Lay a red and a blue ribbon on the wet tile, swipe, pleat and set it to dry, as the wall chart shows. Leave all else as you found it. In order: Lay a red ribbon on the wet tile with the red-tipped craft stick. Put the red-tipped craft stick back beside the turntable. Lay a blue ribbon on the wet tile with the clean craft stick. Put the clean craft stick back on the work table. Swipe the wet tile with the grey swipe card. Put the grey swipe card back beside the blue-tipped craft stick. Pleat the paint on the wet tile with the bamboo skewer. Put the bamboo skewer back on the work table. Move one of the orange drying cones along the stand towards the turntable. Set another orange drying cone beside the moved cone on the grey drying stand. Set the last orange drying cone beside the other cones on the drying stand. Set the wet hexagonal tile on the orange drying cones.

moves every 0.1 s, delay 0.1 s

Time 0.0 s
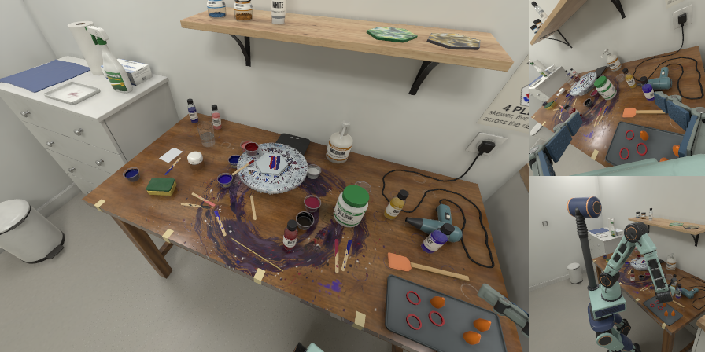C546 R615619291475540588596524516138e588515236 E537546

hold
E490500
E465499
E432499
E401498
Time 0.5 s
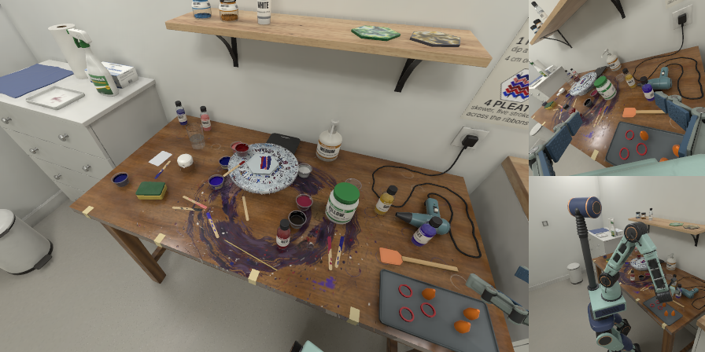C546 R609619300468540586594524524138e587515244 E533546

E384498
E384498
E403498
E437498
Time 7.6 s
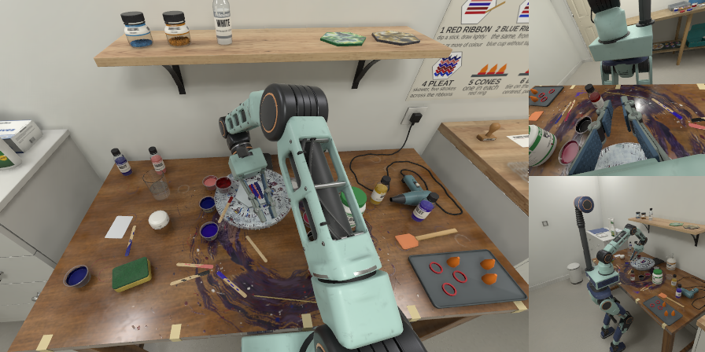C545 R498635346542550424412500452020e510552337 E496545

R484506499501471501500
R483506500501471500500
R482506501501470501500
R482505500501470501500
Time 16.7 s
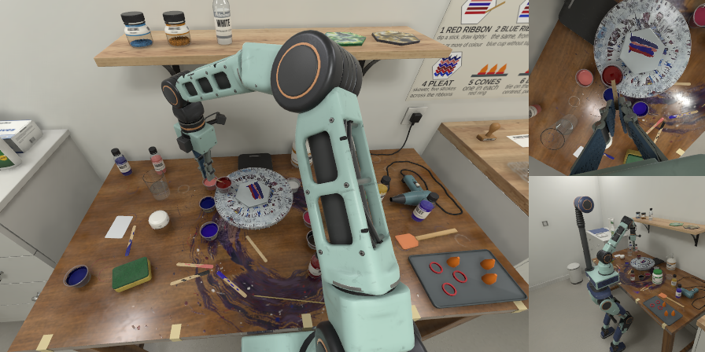C545 R452631381503600504581500441009e515533325 E496545

R500510500e501505505
R500507500
hold
hold
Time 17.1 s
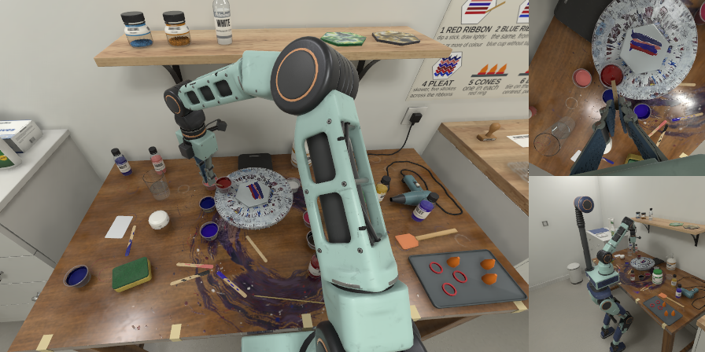C545 R452636381503600504581500441009e515535327 E496545

hold
hold
hold
hold
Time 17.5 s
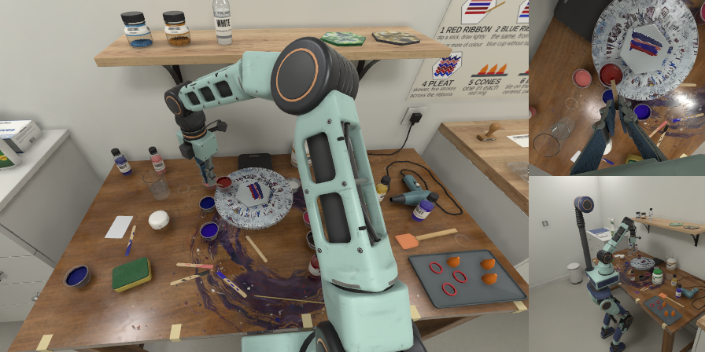C545 R453636381503600504581500441009e515535327 E496545

hold
hold
hold
hold
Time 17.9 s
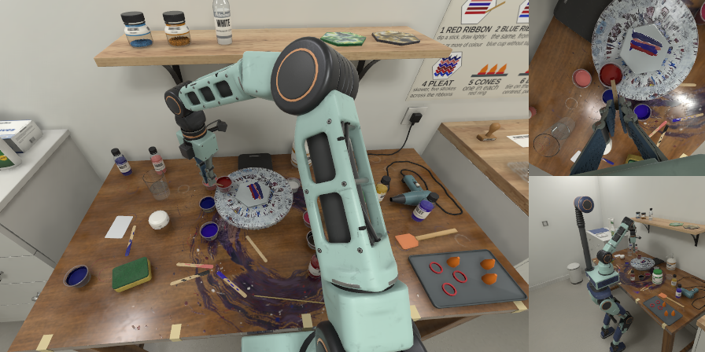C545 R453636381503600504581500441009e515535327 E496545

R500498500
R500495500
R500491500
R500488500
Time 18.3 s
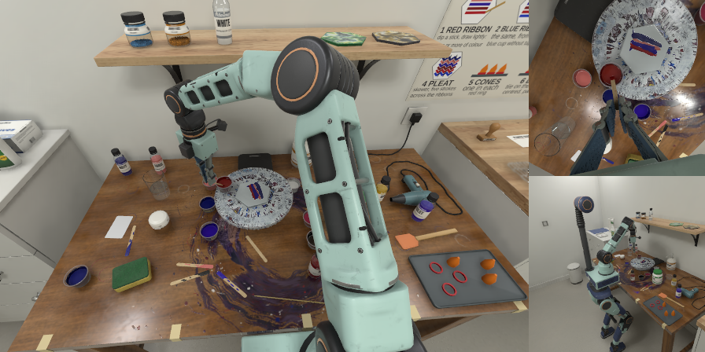C545 R453635381503600504581500441009e515535327 E496545

R500485500
R500482500
R499483500
R499486500
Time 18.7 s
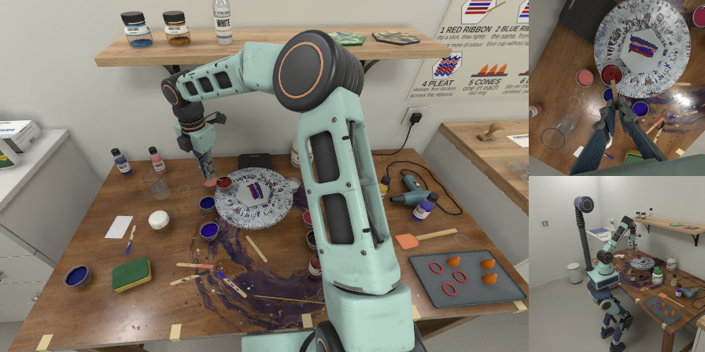C545 R453629381503600504581500441009e516533325 E496545

R500491500500500499500
R500494500
R500497500
hold
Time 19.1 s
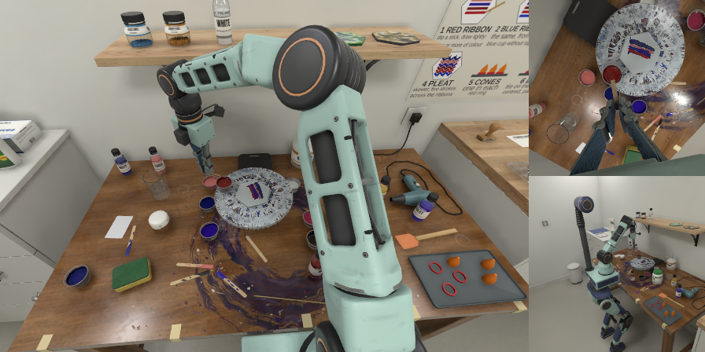C545 R452624381503600504581500441009e515531324 E496545

hold
hold
hold
hold
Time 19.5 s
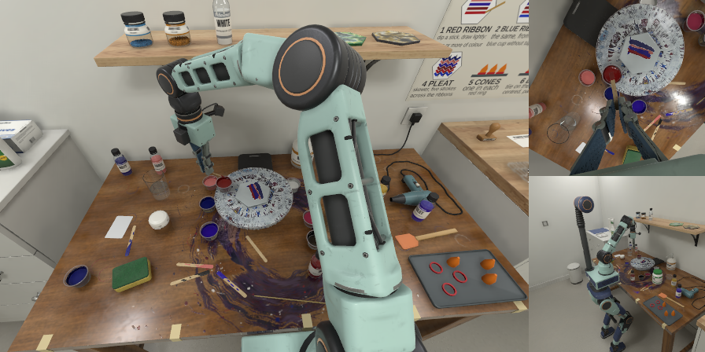C545 R453624381503600504581500441009e515531324 E496545

hold
hold
hold
hold
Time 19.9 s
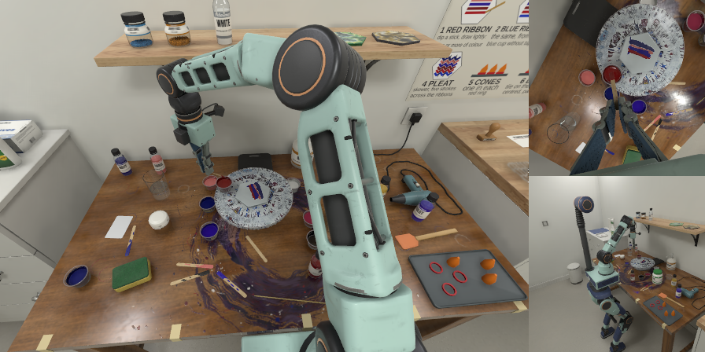C545 R453624381504600504581500441009e515531324 E496545

hold
hold
hold
hold
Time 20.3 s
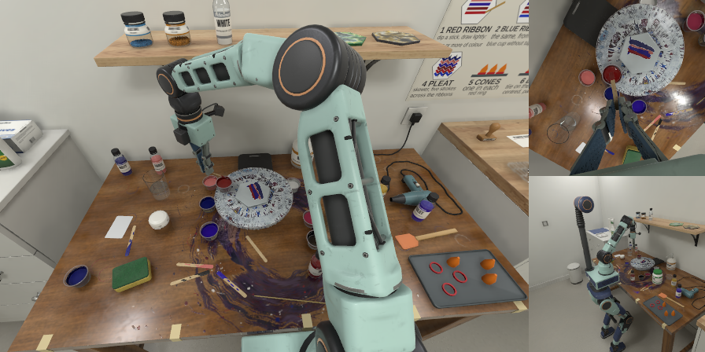C545 R453624381504600504581500441009e515531324 E496545

R501500500
R506499498501498500500
R512497495502495499500
R522494491505491497500
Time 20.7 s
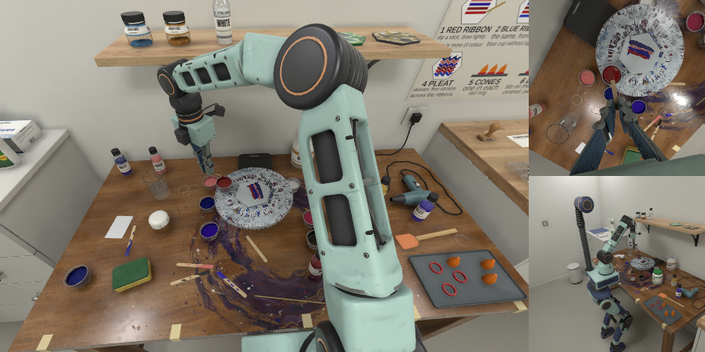C545 R454624381504600505581500442009e516530323 E496545

R530495488506487496500
R533500485507486497500
R533507486507486497500
R526514489505489497500
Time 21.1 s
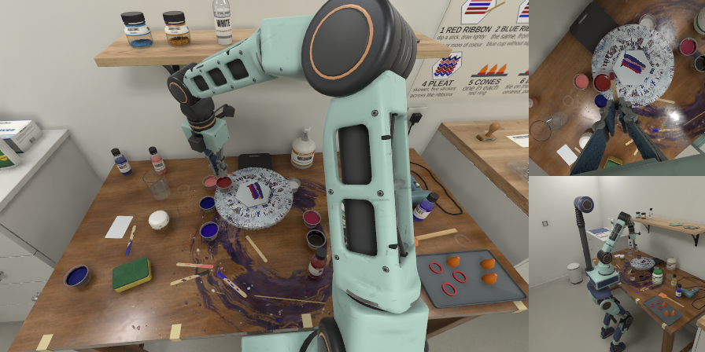C545 R465623376506599515590501457009e524521313 E496545

R516518493503493498500
R507517498501497499500
R502514500
R500508500
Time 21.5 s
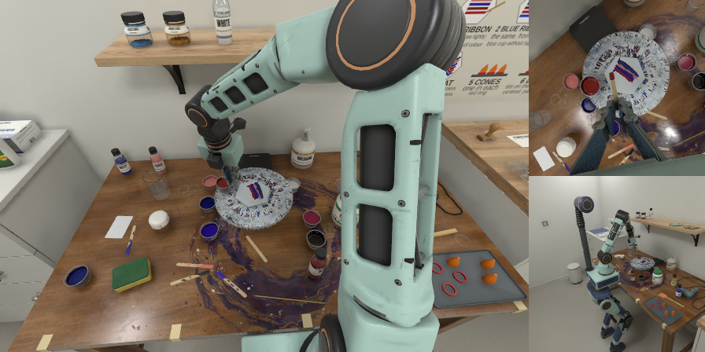C545 R473630372507597521595501468009e527517309 E496545

hold
hold
R500500500
hold
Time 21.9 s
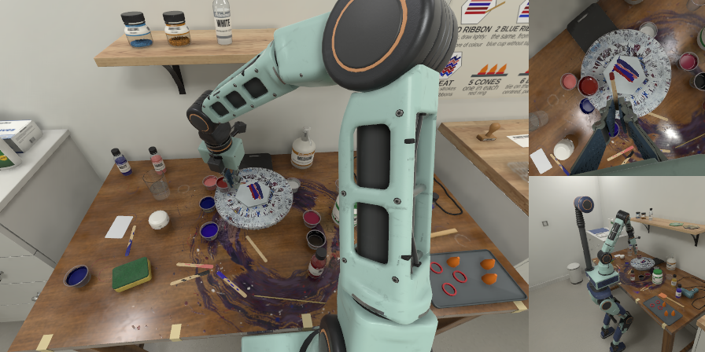C545 R473632372507597521595500468009e527518310 E496545

hold
hold
hold
hold
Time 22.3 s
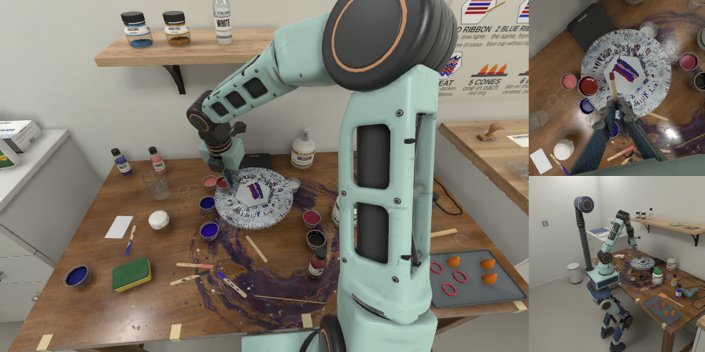C545 R473632372507597521595500468009e527518310 E496545

hold
hold
hold
hold
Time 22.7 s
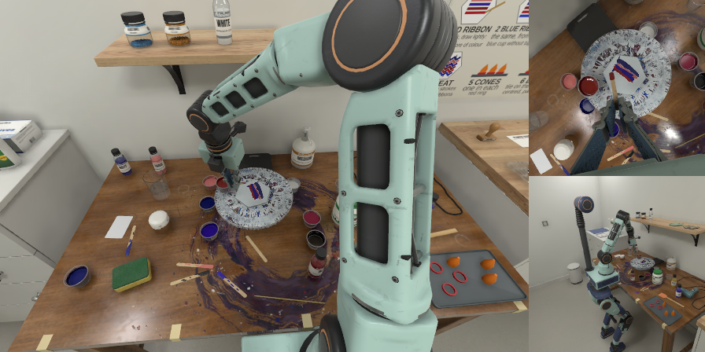C545 R473632372507597521595500468009e527518310 E496545

hold
hold
hold
R502503504500501500500
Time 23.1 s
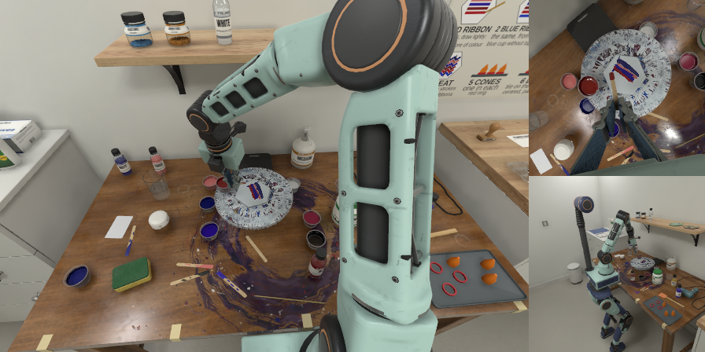C545 R473632372507597521595500468009e527518310 E496545

R504507507500502500500
R504511509500503499500
R504512509500503499500
R502511505500502500500
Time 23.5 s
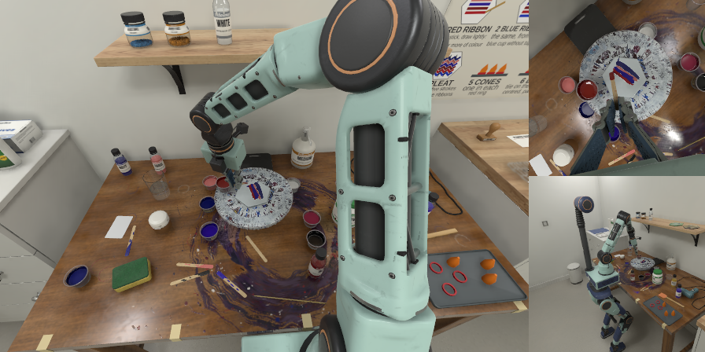C545 R475635375508597521594500465009e526520312 E496545

R500509501
R499507498
R499505497
R499504496
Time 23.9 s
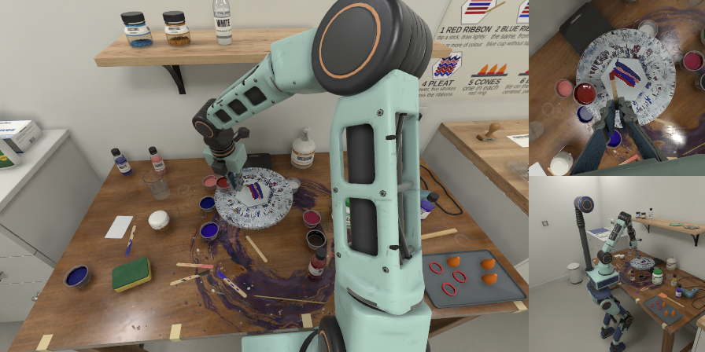C545 R475639376508598520593500464009e525522315 E496545

R499504496
R498505496
R498505496
R499504497
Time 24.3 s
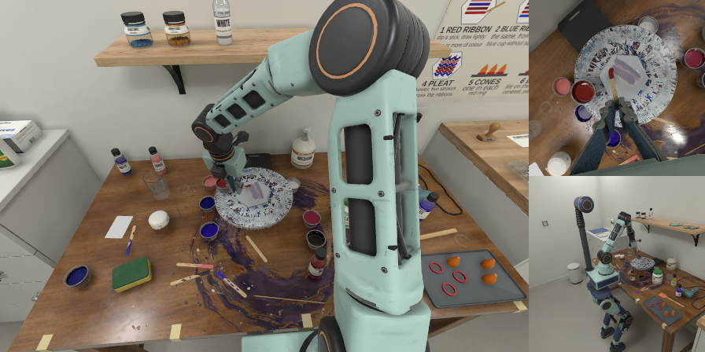C545 R474641374508597521593500464009e524522315 E496545

R499502498
R500501498
R501500498
R502499496
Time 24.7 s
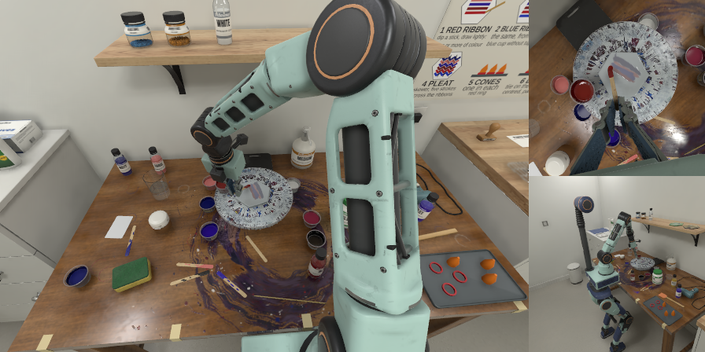C545 R474642373508597521593500464009e524522315 E496545

R502499494
R502499492
R502500491
R503500491
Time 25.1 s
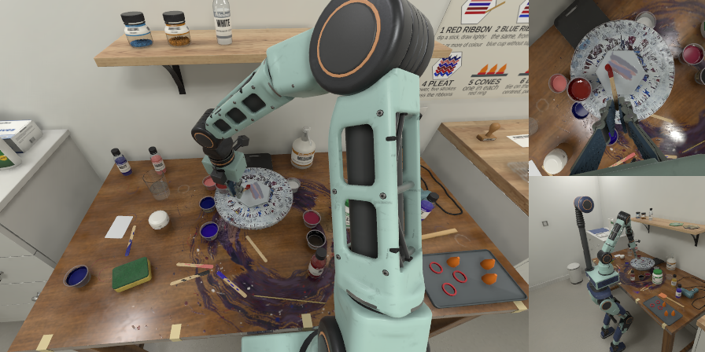C545 R475642371508597521593500464009e524520313 E496545

R503500491
R503500492
R503500492
R503500491
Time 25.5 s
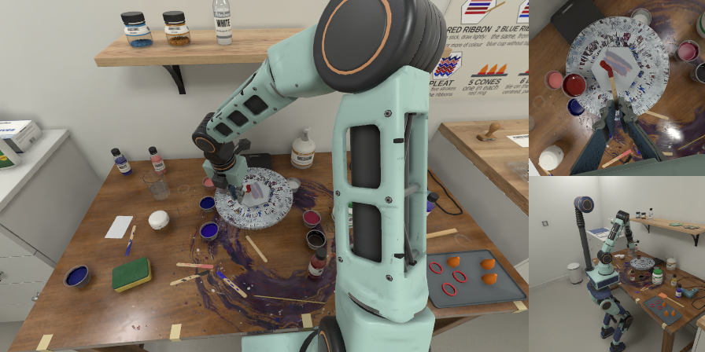C545 R476642367508597521593500464009e525518310 E496545

R503500491
R502500491
R502500492
R503500491
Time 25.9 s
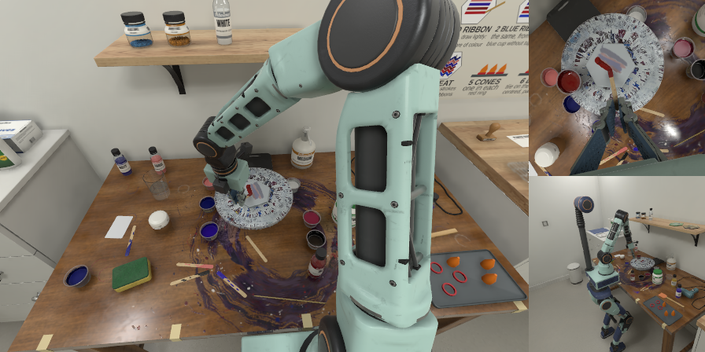C545 R478642363508597521593500464009e525517308 E496545

R503500491
R503500491
R503499492
R503496493
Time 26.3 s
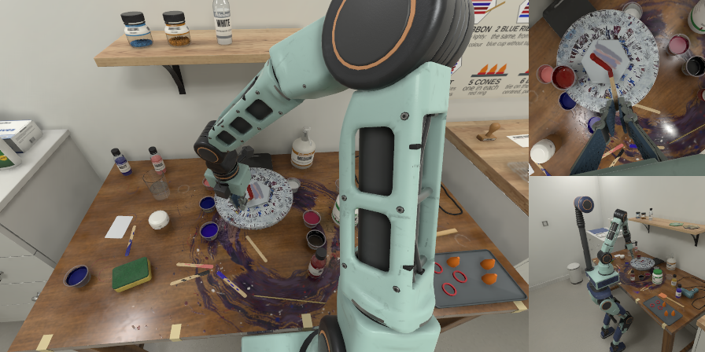C545 R479642359508597521593500464009e525515305 E496545

R502492494
R501485495e506494490
R501482496
R501484498
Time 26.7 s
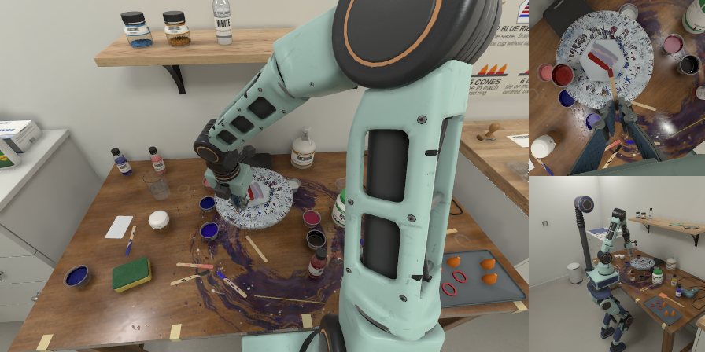C545 R480638356508597521593500464009e527512301 E496545

R500489499
R500494500
hold
R500500500
